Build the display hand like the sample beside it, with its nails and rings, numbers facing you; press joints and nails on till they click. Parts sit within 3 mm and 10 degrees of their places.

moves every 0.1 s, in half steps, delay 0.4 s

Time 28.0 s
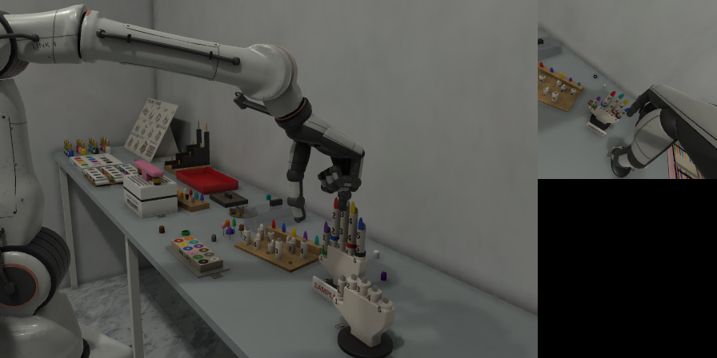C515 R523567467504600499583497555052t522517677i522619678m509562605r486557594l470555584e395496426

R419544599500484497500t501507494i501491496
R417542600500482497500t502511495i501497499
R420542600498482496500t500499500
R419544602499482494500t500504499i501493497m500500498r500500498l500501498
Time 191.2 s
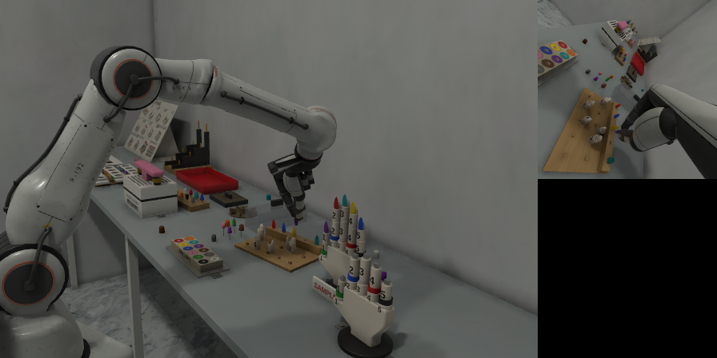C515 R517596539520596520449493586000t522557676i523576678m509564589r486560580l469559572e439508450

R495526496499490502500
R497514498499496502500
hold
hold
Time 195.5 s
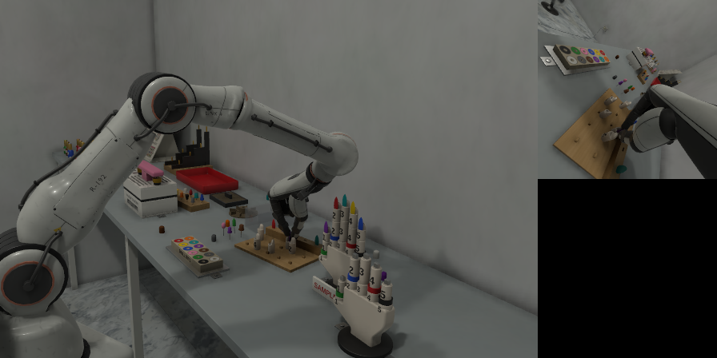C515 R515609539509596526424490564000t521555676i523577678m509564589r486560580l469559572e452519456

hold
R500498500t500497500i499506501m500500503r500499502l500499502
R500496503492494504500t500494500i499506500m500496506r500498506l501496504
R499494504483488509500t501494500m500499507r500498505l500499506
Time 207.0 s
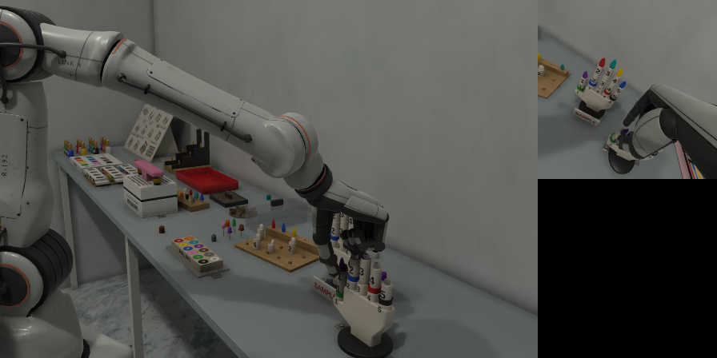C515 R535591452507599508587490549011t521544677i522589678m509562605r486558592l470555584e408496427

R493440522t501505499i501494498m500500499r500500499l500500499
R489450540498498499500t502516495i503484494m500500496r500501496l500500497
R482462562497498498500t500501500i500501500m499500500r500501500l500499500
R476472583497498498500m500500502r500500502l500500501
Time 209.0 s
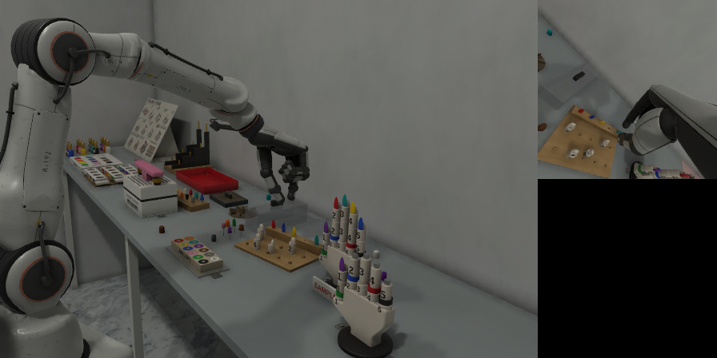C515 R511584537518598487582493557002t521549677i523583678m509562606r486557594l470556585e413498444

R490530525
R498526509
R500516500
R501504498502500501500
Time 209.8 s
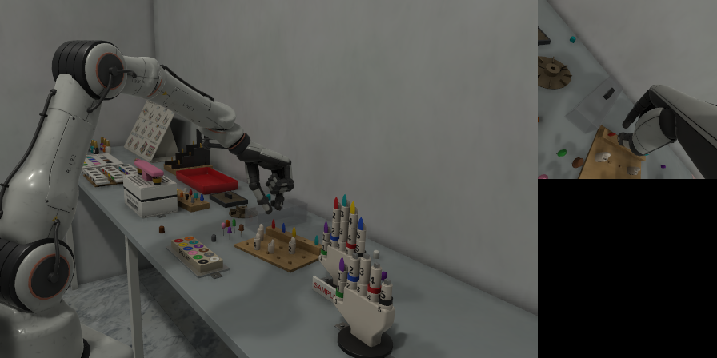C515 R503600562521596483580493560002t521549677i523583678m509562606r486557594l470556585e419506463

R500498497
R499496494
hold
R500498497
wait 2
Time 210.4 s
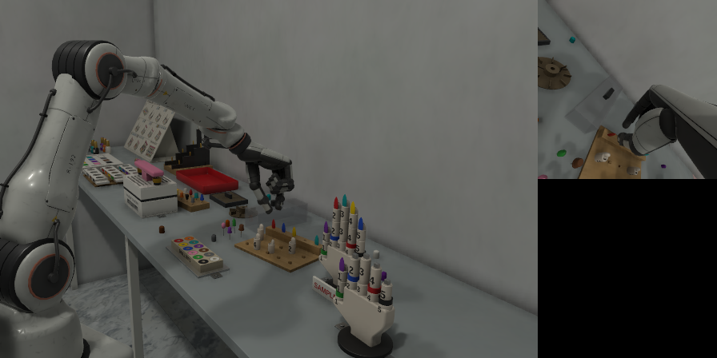C515 R503599562521596484580493560002t521549677i523583678m509562606r486557594l470556585e419506463

R501508498500502500500
R501518498501506498500
R500524500501506498500
R498522499500504500500
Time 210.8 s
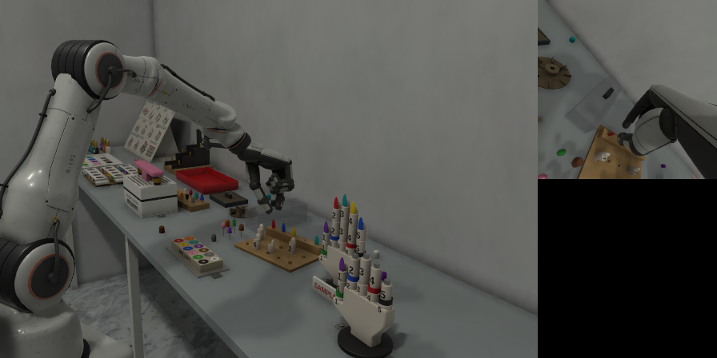C515 R503599562521596484580493559002t521549677i523583678m509562606r486557594l470556585e419506463

R498524499
R500526497
R500518497
R500508497
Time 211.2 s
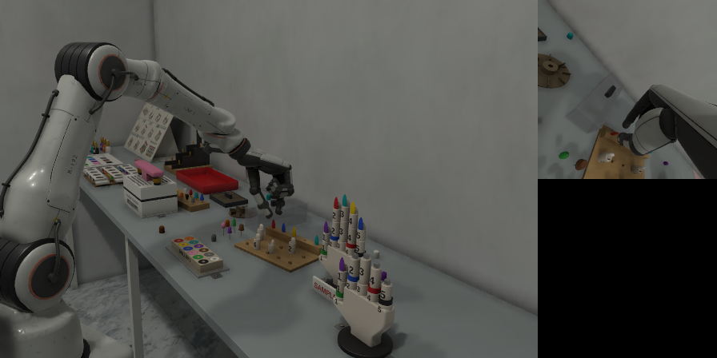C515 R504603562521596483582492557002t521549677i523583678m509562606r486557594l470556585e420507464

R500502500
hold
hold
Rt500503500i500499500
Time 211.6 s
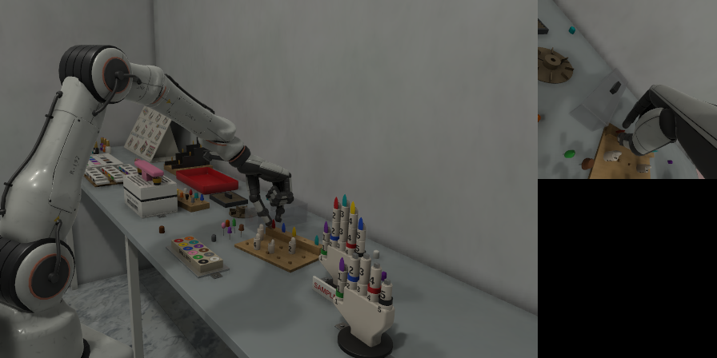C515 R503608562521596483582493556002t521549677i523583678m509562606r486557594l470556585e421508466

Rt500505500i500497501
Rt500505500
Rt500505500i500495500
Rt500505500i501493500
Rt500504500i501494500
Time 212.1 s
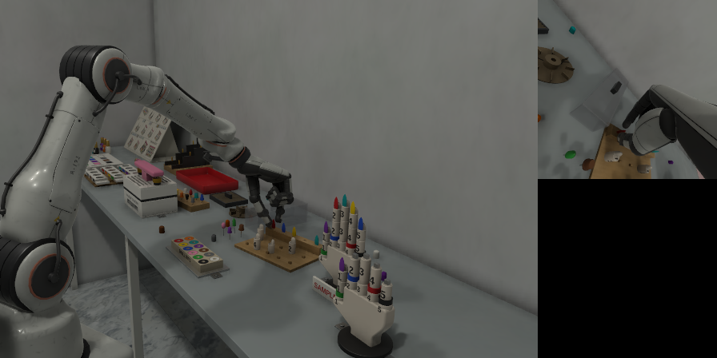C515 R503609562521596483582492556001t521550677i523583678m509562606r486557594l470556585e421508466

Rt500502499i501497498m500500499r500500499
Rt501505498i501494497m500500497r500500497l500500498
Rt501509496i501492496m500499495r500500496l501500496
Rm500500495r500500496
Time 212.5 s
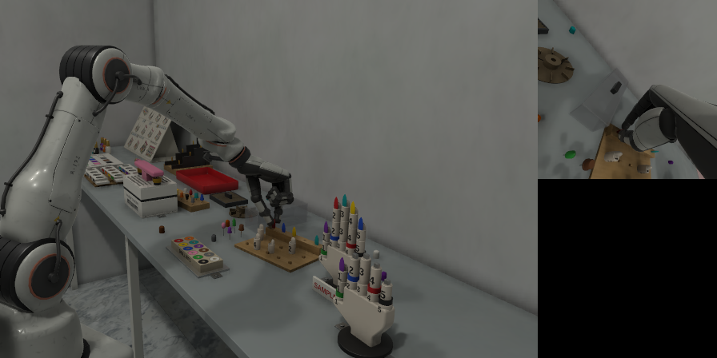C515 R504609562521596483582492556000t521555677i523579679m509562606r486557594l470556585e421508466

Rm500500495r500500496l501501496
R500496497t501508498m500500495r500500496l501501496
R500484497m500500496r500501496
R501468496m500500496r500501496l500501497
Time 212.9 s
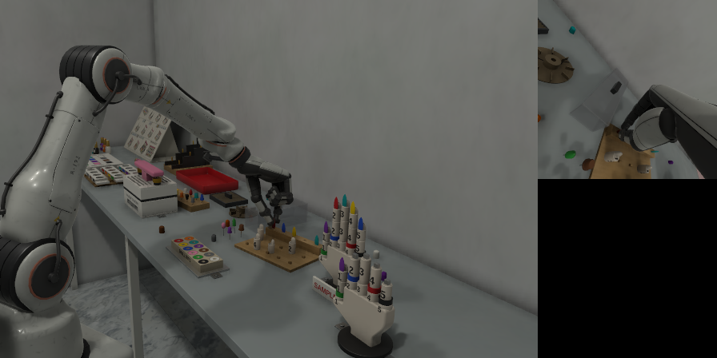C515 R503609562521596483582492556000t522557676i523577678m509562603r486557591l470556583e421508466

R503454490m500500496r500501496l500501497
R507450478m500500496r500501496l500501497
R515458461m500500496r499501497l500501497
R520470445
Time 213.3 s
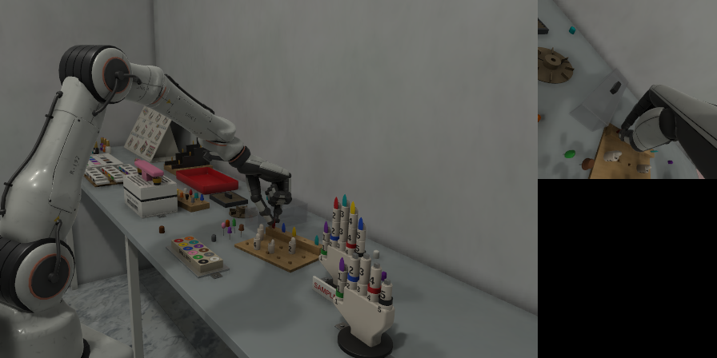C515 R503608562521596483582492556000t522557676i523577678m509562597r486557586l470557578e421508466

R527480425500498500500m500501497r499502498l500501498
R532484413499496502500
R529486416
R525492428500498500500m500501500r500502499
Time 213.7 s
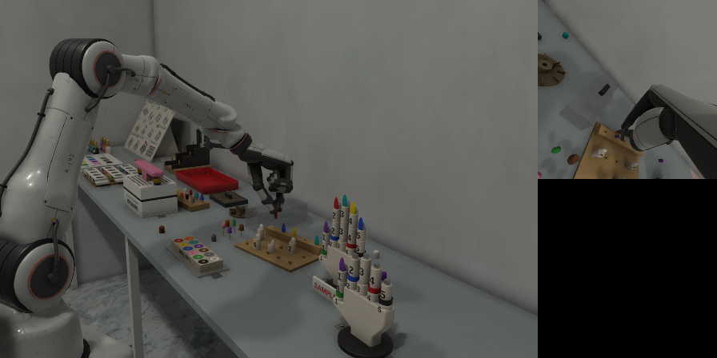C515 R505598557521596483582492556000t522557676i523577678m509562592r486558582l470558574e419505461

R520506445
R515520461
R507528478
R501526488
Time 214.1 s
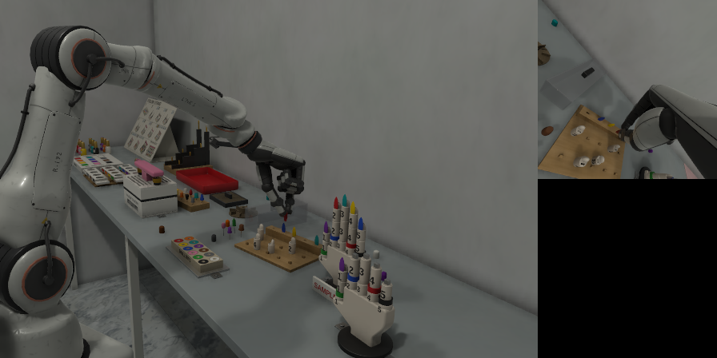C515 R511595540521596483581493558000t522557676i523577678m509563589r486560580l469559572e416500449

R498514496
hold
hold
hold
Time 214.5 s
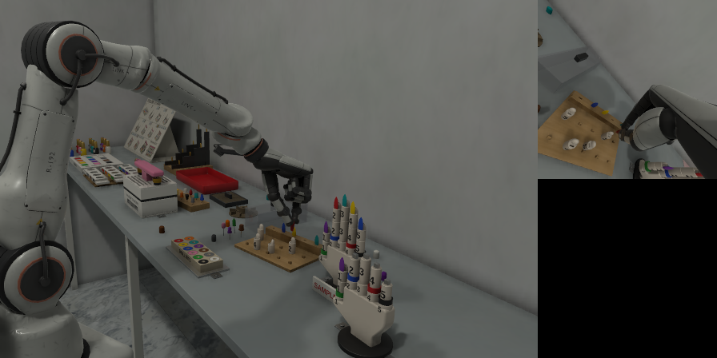C515 R515598532521596484581492559000t522557676i523577678m509564589r486561579l469559572e416499446

hold
R499504494501498498500
R498512493504498498500
R498516493
R498514496
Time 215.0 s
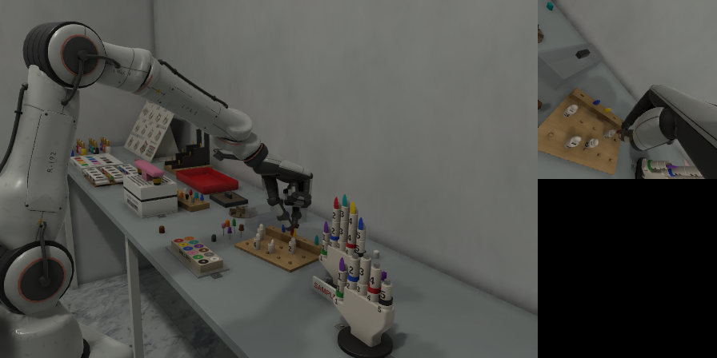C515 R515600531521596483581493559000t522557676i523577678m509564589r486561579l469559572e416499446

R498512499500498500500
R500508500
R498506499
R498506499
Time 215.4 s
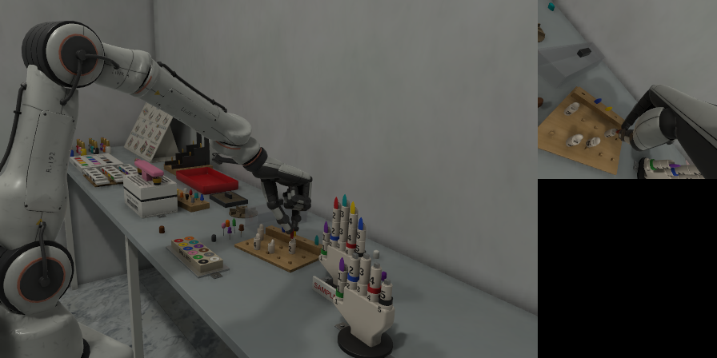C515 R515603530522596485580491559000t522557676i523577678m509564589r486561579l469559572e416499446

R498504499
R500504497
hold
hold
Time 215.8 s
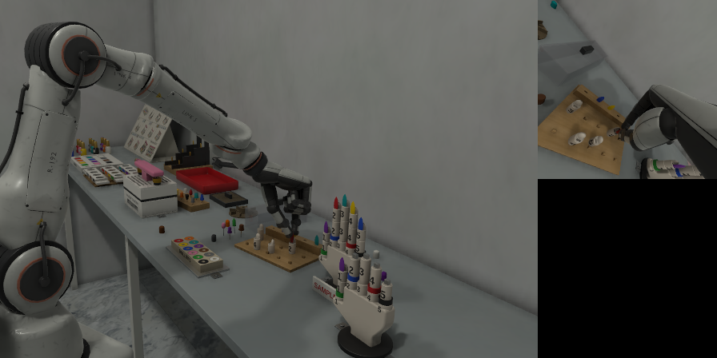C515 R515605530522596485580491560000t522557676i523577678m509564589r486561579l469559572e416500446

hold
R498502499
R498506499
R498508499
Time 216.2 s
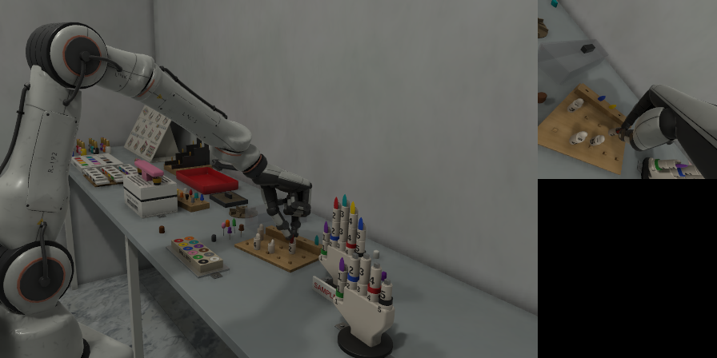C515 R515606530522596485580491560000t522557676i523577678m509564589r486561579l469559572e417500447

R498512499
R500514497
R500516497
R500518497
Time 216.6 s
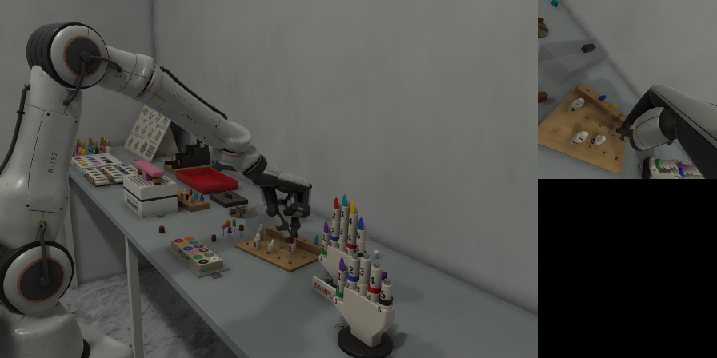C515 R515607530522596485580491560000t522557676i523577678m509564589r486561579l469559572e417500447

R500516497
R500512497
R500508497
R500504497
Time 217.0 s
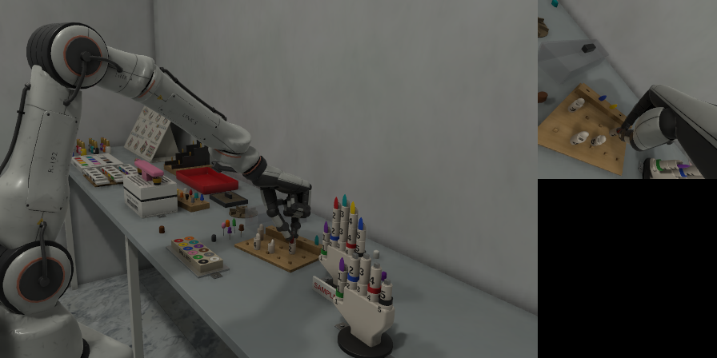C515 R515607531523596486579490560000t521557676i523577678m509564589r486561579l469559572e417500447

R500500497t502506498i501494498
R500500497t500502499i500498499
R500500497t500499500i500501500
Ri500501500
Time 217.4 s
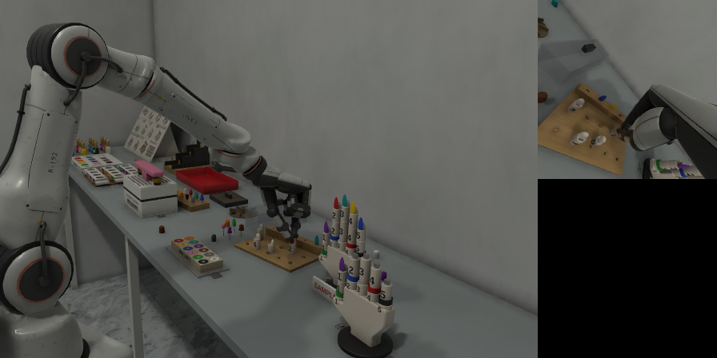C515 R515607531523596486579490560000t521557676i523577678m509564589r486561579l469559572e417500447

Rt500498500i500502500
Rt500498500i500503500
Rt500495500i499505500m500499502r500499502l500499502
Rt500495500i499506500m500501505
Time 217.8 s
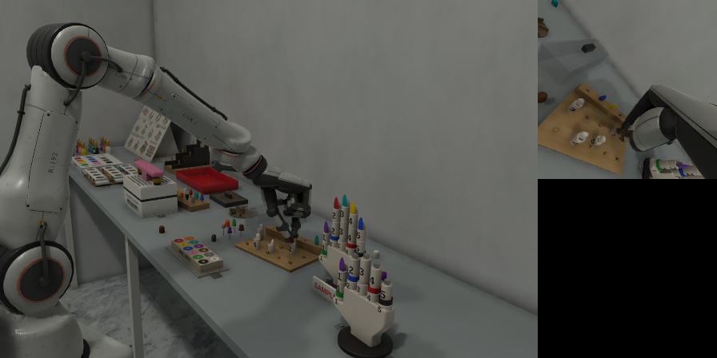C515 R515607530522596485580491560000t522556676i523577678m509564589r486561579l469559572e417500447

Ri499506500m500499507r500497508l500499506
Ri499505501m499498511r500498505l502496506
Rt500496501i499507501r500496506l501498508
R501496498507496508500t500494500i498508500m500500503r500497505
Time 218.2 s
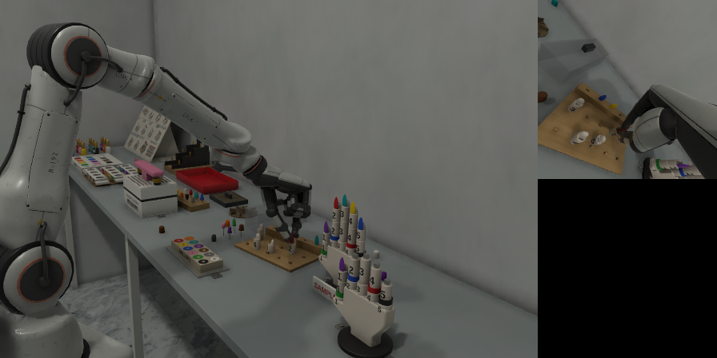C515 R515607530522596485580491560000t521553676i523580678m509564590r486561580l469559572e417500447

R504494498512490514500t500495500i499507500m500500503l500501504
R510492497515488514500r500500503l501500502
R510494497515490514500i500498500r500501502
R508494496513492513500i500496500m500500501l501500501
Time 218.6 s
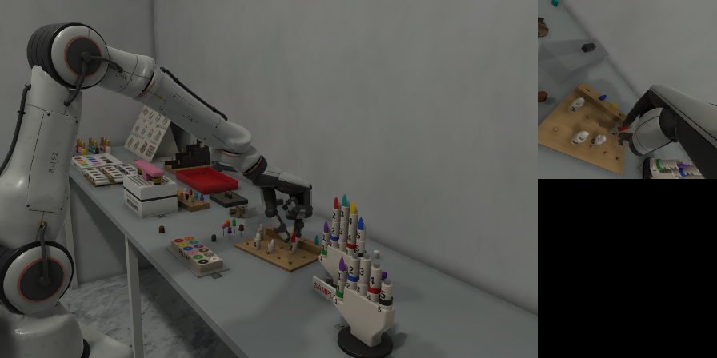C515 R515607530522596485580491560004t521549676i522587678m509562602r486557587l470555580e417500447

R507494498513490513500i501496500m499500501r500501502
R507494498513490513500
R504494498509494507500r500501501
R501496498
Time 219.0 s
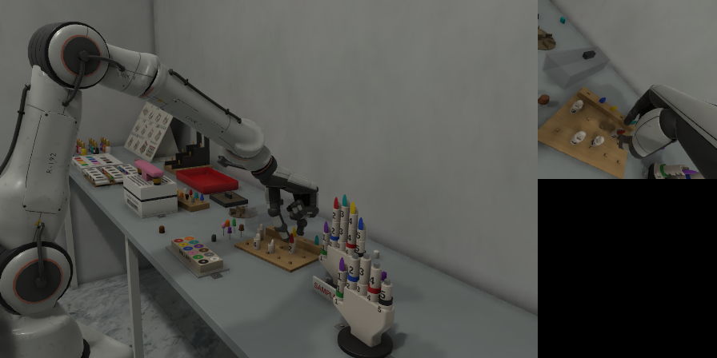C515 R515607531513599495576493565011t521544676i521593678m509562604r486556592l470556584e418500445

hold
hold
hold
hold
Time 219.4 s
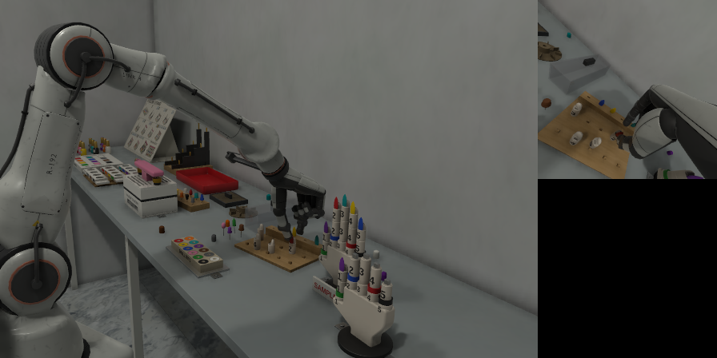C515 R516606531505600504572494570010t521544676i523589678m508562605r486557594l470556585e420500444

R497500500m499500500
hold
Ri501500500
R498498499m499500500
hold
Rm499500500
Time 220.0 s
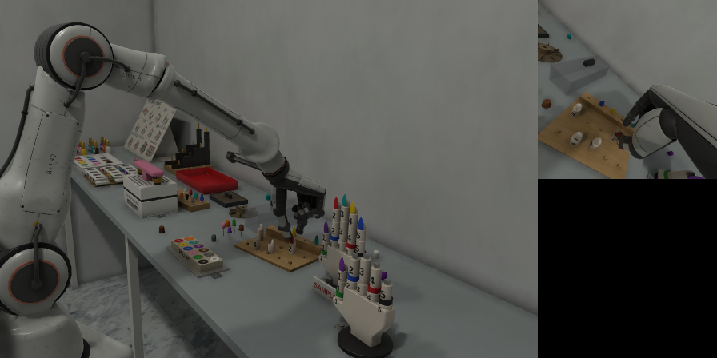C515 R516606531505600504572493570010t521544676i523589678m508562605r486557594l470556585e420500444

R498508499502504501500i501500500m499500500
R497518498502510501500t500501500i500499500
R497520498t500505500i501496500
R498512499501502498500i500496500
R500506497t500504500i501495500
Rt500504500i501495500
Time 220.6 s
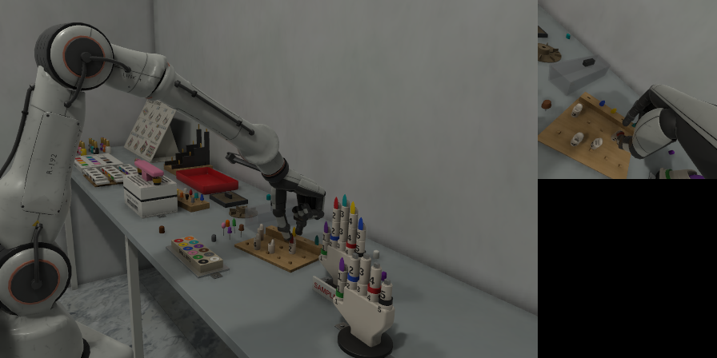C515 R516607531504600505573494568010t521544676i525588678m506562605r486557594l470556585e421500444

Rt500504500i501495500m499500500
Rt500499500i500498500
Rt501505498i500495498m500500499r500500499l500500499
R498500499t501513496i500488495m502500496r500500496l500500496
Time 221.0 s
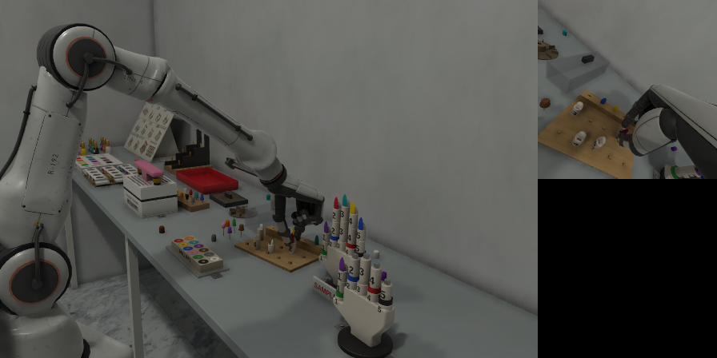C515 R516610531505600505575493566002t521549677i526583678m506562605r486557594l470556585e421500445

Rt502521493i501482493m502500495r500500496l501500496
Rm502500495r500500496l501501496
R498488499m501500496r500500496l501501496
R498472499i501482493m501500496r500500496
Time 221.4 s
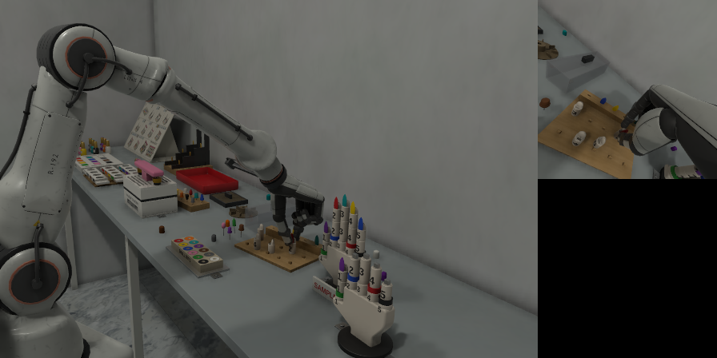C515 R516610531505600505575493566000t521550676i526581678m506562605r486557593l470556584e421500444

R498448496m500500496r500501496l500501497
R499428492500502500500m500500496r499501496l500501497
R498414476t504518494i500482493m501500496r499501496l500501497
R495410458m501500496r499501496l500501497
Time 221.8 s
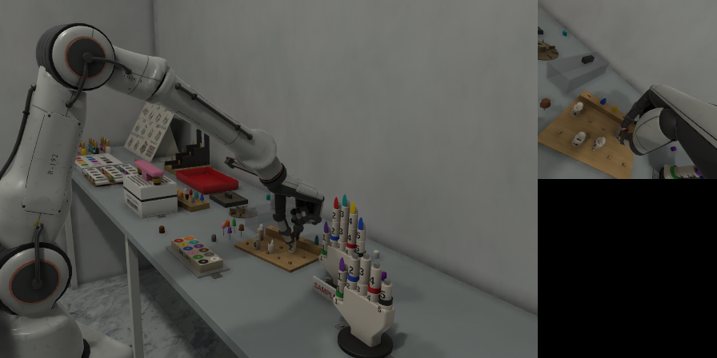C515 R516610531505600505575493566000t520552676i526580678m508562599r486557588l470557579e421500444

R492418438499502502500m501501496l500501497
R493430424499504502500m500501497r500502498
R497444406499506502500
R501456394499506502500
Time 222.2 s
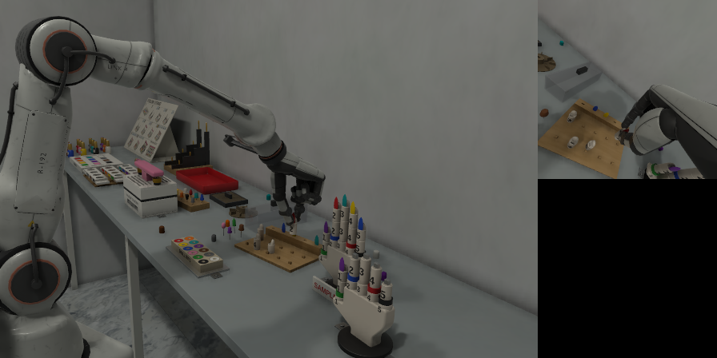C515 R515593528505600505575492565000t520552676i523580678m509562593r486557582l469558575e415498440

R508462385499506502500m500501499r499502499
R515464383497508500500
R525464380497508500500
R532464380498508503500
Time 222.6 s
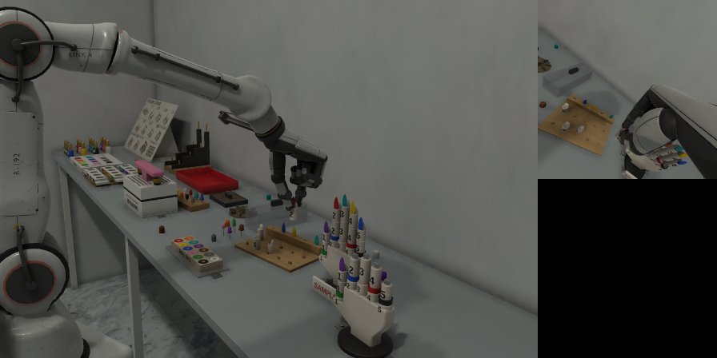C515 R514579510505600506578492563000t520552676i523580678m509563590r486559580l469559572e404496430

R540464387498508503500
R547464390497508500500
R554466395497508500500
R557466403496508502500
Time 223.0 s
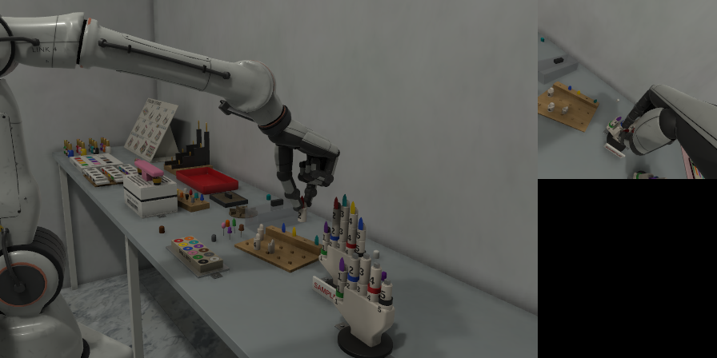C515 R518571485506600506581492558000t520552676i523580678m509564589r485561579l469559572e394496425

R555472416497506500500
R546482434497504500500
R535498451
R527516465498502499500
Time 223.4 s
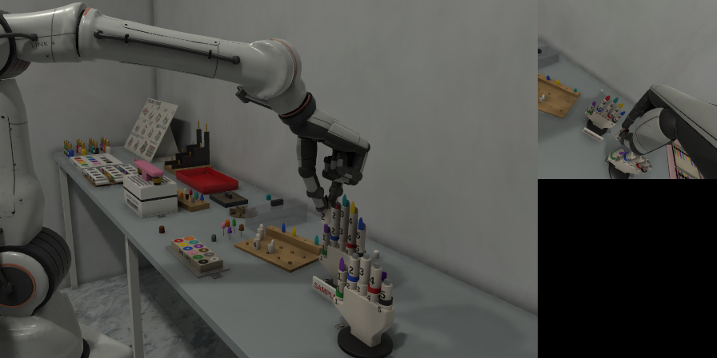C515 R529563461506600505584492554000t520552676i523580678m509564589r485561579l469559572e397496427

R519526479
R509528489500502500500
R502520497t503518494i503482493
hold
